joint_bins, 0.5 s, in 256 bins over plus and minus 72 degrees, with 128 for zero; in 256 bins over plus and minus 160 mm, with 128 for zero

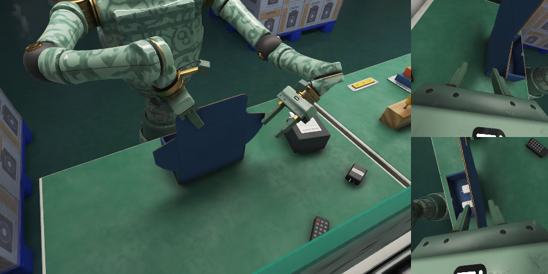R joints 97 24 -77 76 -109 100 -68, 559 -56 1084, -1 42 -91, 100 -1 -1, 40. L joints 62 23 -24 57 123 -116 -35, 605 173 987, 0 -77 -64, -100 0 -1, 54. Torso joints 332. Base. Camera 1015 -239 1536, -62 29 -73, 43 90 -1

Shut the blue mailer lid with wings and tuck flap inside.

127 128 128 129 128 126 130 0 127 127 128 128 127 129 127 124 128 128 128 128
